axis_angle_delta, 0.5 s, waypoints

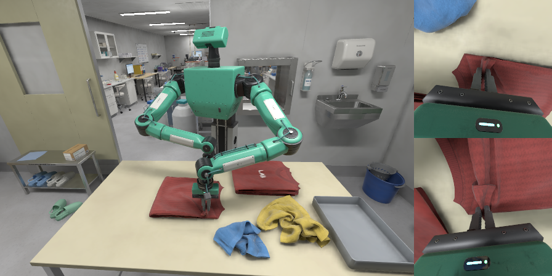R 396 123 43, 0 0 -100, 38 -92 0, 9. L 590 198 41, 0 0 -100, 38 -92 0, 9. Base. Camera 1149 507 679, -80 -42 -42, -45 89 -4

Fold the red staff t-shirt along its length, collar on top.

right position: -0.5 0.9 0.0; rotation: 1.00 0.03 -0.08 0.1; gripper: 3.2
left position: -0.5 0.9 0.1; rotation: -0.42 0.87 0.25 0.5; gripper: 3.2
base: 0.0 0.0 0.0
